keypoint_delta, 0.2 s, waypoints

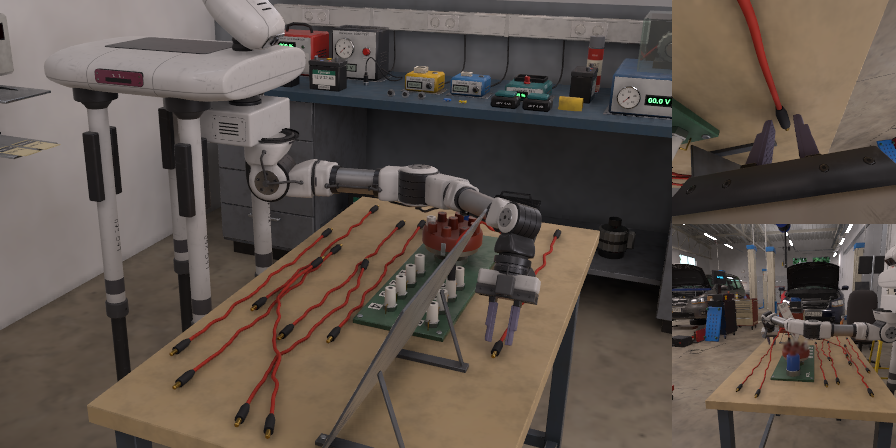R 308 718 1303, -20 87 -45, 91 -1 -41, 27. Base. Camera 1566, 0 35 94, 100 0 0

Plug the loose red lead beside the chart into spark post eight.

R498510496500499499500499499 B500500500
